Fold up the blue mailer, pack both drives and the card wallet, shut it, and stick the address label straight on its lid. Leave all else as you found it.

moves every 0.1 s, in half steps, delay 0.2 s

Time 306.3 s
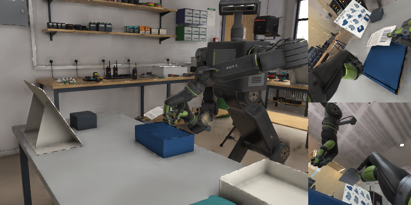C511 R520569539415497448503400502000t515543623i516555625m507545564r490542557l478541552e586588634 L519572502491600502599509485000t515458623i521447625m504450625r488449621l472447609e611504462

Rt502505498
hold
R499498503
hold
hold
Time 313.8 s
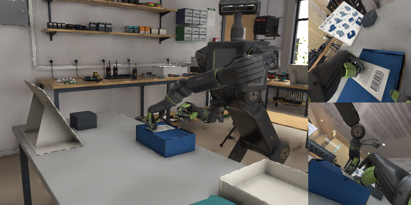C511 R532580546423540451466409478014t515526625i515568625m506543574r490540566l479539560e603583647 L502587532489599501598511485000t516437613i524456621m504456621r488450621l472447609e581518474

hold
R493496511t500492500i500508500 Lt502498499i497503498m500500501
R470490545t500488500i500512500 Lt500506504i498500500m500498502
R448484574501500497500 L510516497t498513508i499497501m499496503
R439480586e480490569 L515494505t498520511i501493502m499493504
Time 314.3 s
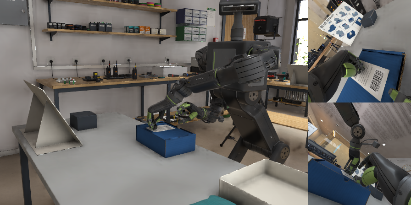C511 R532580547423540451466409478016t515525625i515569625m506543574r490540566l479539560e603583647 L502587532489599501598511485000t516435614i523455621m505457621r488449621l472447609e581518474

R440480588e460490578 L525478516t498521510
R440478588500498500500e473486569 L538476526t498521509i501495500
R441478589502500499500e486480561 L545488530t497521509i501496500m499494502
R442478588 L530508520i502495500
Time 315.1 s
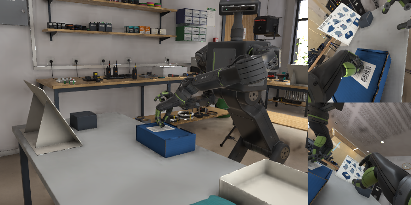C511 R507572583424543451464410476032t515514625i515579625m506543574r490540566l479539560e594576675 L511586537491600501599509486000t515440619i524450621m504455622r488449621l472447609e583519473

R493498511 L505508501t497514505i501498502e498500501
L508490502t499500498i499506499m499498502e499486498
L517474509t501489490i498512496m500501500e501480497
L532474519t501496495i497508498m500500501e506488494
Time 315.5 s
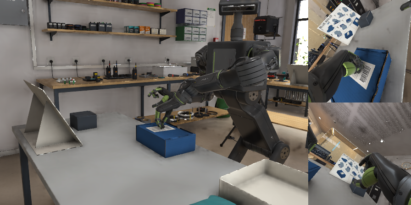C511 R500570594425544451463410476032t515514625i515579625m506543574r490540566l479539560e591572683 L511587537490600500598510486000t515441620i525449622m504455621r488450621l472447609e583519473

L541488523t504480484i496512495m501505497
L528510516t504483487i496511495
L510522506i498514493m501505497
R500498500 L503526501i501515492
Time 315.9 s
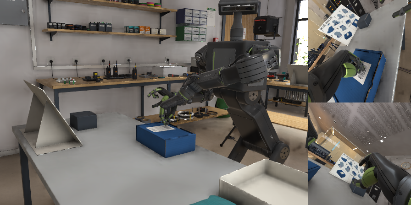C511 R500570594424544451463410476032t515514625i515579625m506543574r490540566l479539560e591572683 L517584541491600501599509486000t514437615i522455621m503455622r488449621l472447609e584518472

L501522502t506485490i501514492
L503514501t505491495i501509494m501502499
L505502501t503498501i502504497m500499501
L504472500t502505505i504500499m500497502
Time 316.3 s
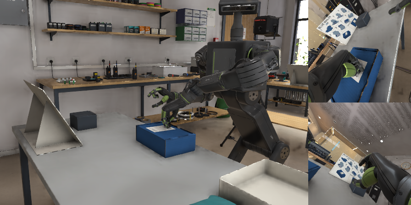C511 R500570594424544451463410476032t515514625i515579625m506543574r490540566l479539560e591572683 L518587542490600501598510486000t512436615i520457621m504457620r488450621l472447609e584521473

L505442493t501510507i503498499m499496502r500499501l500499500e507454489
L518438467t498520509i502490502m498490503r500494501l499493501
L534454443t497535510i501478503m499479503r500485501l499484501
L541466426t497538508i502476503m499472504r500482500l500484500
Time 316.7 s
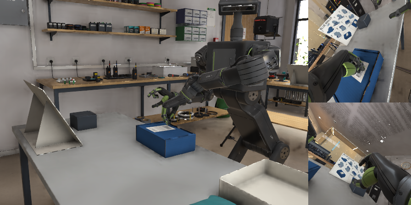C511 R499570594424544451463410476032t515514625i515579625m506543574r490540566l479539560e591572683 L518582541491600501599509486000t514437618i524456620m503454622r488449622l472447609e585517472

L546470419t498534506i502476502m499481502l501485499
L546472416t500520500i501486501m501488500r500490499l501490499
L545472417500498500500i499494501m501496499e607470478
L543472418t501504498i498498501r500496500
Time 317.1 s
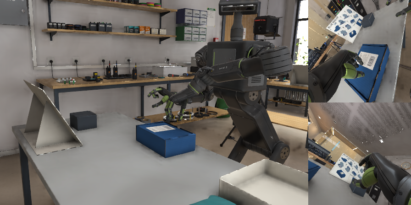C511 R500570594424544451463410476032t515514625i515579625m506543574r490540566l479539560e591572683 L527573526491600501599509486028t512473628i526431623m502429626r488431622l472429610e603510463

L544472420t501501499i497500501
L544472420t501500499m501500500
L537476428t501500499i498501500
L520486459500500500500t501500499i499501500
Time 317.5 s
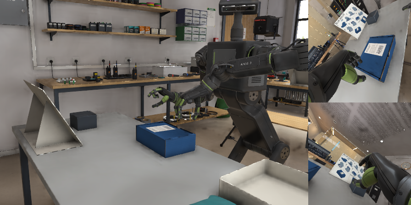C511 R500570594424544451464410476032t515514625i515579625m506543574r490540566l479539560e591572683 L536567507491600501599509486041t513481626i524424624m503425625r487425622l472423609e626505460

Li499501501
Lt501500500
Lt501500500i499500501
hold
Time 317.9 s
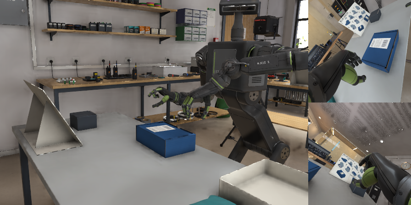C511 R500570593424544451464410476032t515514625i515579625m506543574r490540566l479539560e591572683 L542564497491600501599509486041t514481625i522425624m504425625r487425622l472423609e638505461

hold
R502500503 L500500500
R502500503
L500500500
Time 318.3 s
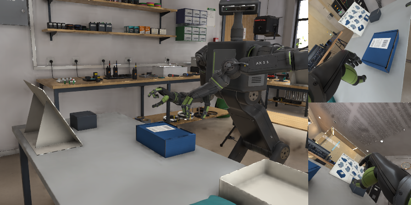C511 R500570594424544451463410476032t515514625i515579625m506543574r490540566l479539560e591572683 L541564497491600501599509486041t514481625i521425625m504425625r487425622l472423609e638505461

hold
hold
hold
hold
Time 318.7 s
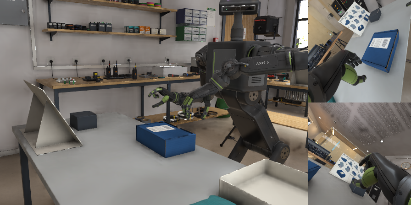C511 R500570594424544451463410476032t515514625i515579625m506543574r490540566l479539560e591572683 L542565497491600501599509486041t514481625i521425625m504425625r487425622l472423609e638506461

hold
hold
hold
hold
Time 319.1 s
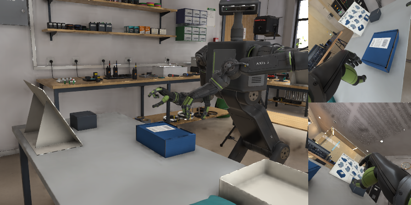C511 R500570594424544451463410476032t515514625i515579625m506543574r490540566l479539560e591572683 L542565497491600501599509486041t514481625i521425625m504425625r487425622l472423609e638506461

done
